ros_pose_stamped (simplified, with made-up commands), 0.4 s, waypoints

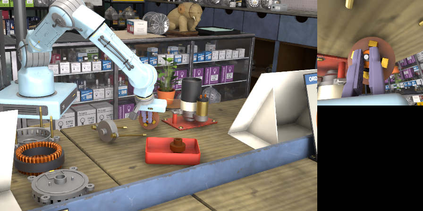R 541 -214 49, 6 36 -93, -99 17 0, 9. Base. Camera 615 -1601 527, -2 96 -29, 100 3 3
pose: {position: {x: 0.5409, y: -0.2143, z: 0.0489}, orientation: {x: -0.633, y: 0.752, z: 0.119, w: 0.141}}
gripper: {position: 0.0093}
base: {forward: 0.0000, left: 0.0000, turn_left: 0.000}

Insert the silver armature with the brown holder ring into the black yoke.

pose: {position: {x: 0.5470, y: -0.1841, z: 0.0892}, orientation: {x: -0.645, y: 0.764, z: -0.025, w: -0.033}}
gripper: {position: 0.0001}
base: {forward: -0.0001, left: 0.0000, turn_left: 0.000}
